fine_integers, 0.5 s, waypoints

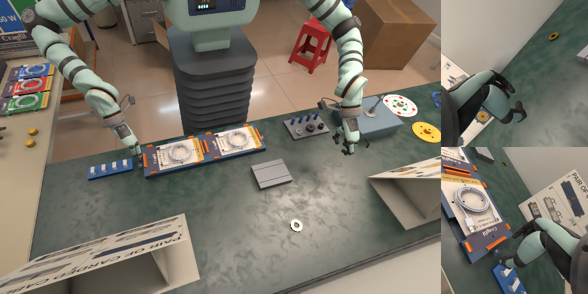R 325 -357 79, -3 -2 -100, 94 33 -4, 31, tips 13 9 104, 13 69 105, 5 36 63. L 516 302 107, 0 0 -100, -100 0 0, 12, tips 14 -22 91, 14 -57 92, 5 -37 62. Base. Camera 832 -222 723, -56 18 -81, 28 96 2
32515,-35676,7935,-18050,-25577,565,3058,1318,925,10442,1274,6855,10517,541,3633,6263,51577,30233,10697,22216,-22181,5,1240,1441,-2196,9061,1418,-5707,9180,541,-3686,6211,0,0,0

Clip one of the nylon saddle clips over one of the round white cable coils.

32217,-40836,5397,-22175,-22238,1,3041,1299,873,10434,1275,6875,10518,467,3633,6218,51581,30219,10717,22218,-22179,9,1247,1458,-2197,9040,1403,-5730,9190,542,-3688,6223,9,17,-1
